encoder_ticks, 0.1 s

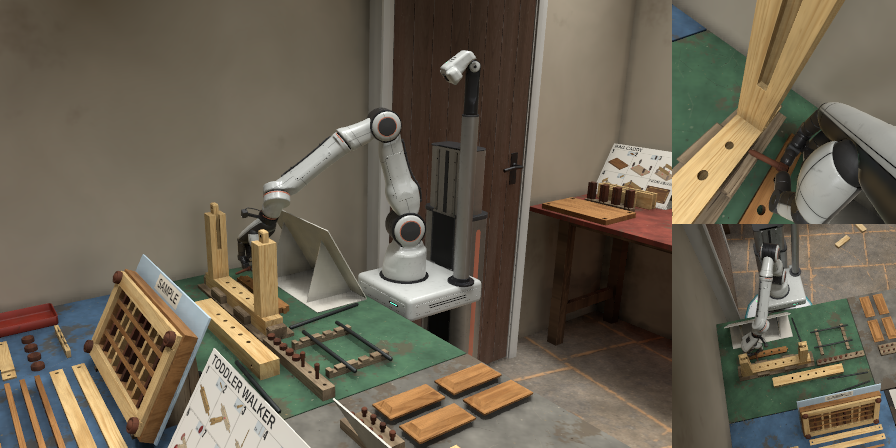R joints 22 7 120 -43 44 75, 528 -237 833, 11 21 -97, 12 -97 -20, 1, tips 24 50 154, 26 79 156, 10 64 89, -14 61 79, -31 60 72. Torso joints 392. Base. Camera 1351 1583 1595, -52 -81 -29, -84 54 0
2302,2131,3413,1559,2551,2904,1,24,50,154,26,79,156,10,64,89,-14,61,79,-31,60,72,392,0,0,2048

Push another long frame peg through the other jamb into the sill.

2367,2174,3412,1592,2469,2943,1,26,57,152,27,74,154,10,64,89,-14,61,80,-31,60,72,392,0,0,2048
